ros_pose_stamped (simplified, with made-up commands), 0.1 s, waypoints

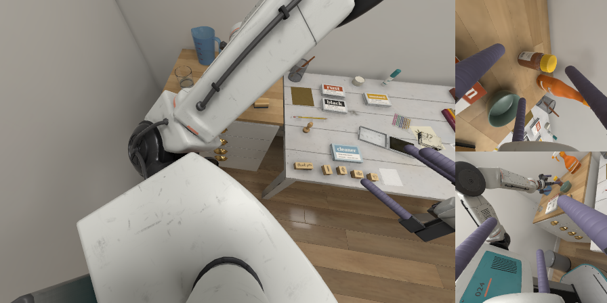R 428 -62 290, 4 100 -7, 98 -5 -18, 116. L 586 592 100, 50 50 -71, 50 50 71, 116. Camera 92 49 569, 26 36 -90, 80 -60 0
right_pose: {position: {x: 0.4277, y: -0.0624, z: 0.2903}, orientation: {x: -0.569, y: -0.459, z: -0.447, w: 0.516}}
right_gripper: {position: 0.1160}
left_pose: {position: {x: 0.5858, y: 0.5922, z: 0.1001}, orientation: {x: 0.354, y: 0.853, z: 0.353, w: 0.148}}
left_gripper: {position: 0.1160}

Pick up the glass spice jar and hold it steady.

right_pose: {position: {x: 0.4279, y: -0.0617, z: 0.2901}, orientation: {x: -0.569, y: -0.459, z: -0.447, w: 0.515}}
left_pose: {position: {x: 0.5924, y: 0.5992, z: 0.0890}, orientation: {x: 0.354, y: 0.853, z: 0.353, w: 0.147}}
left_gripper: {position: 0.0880}
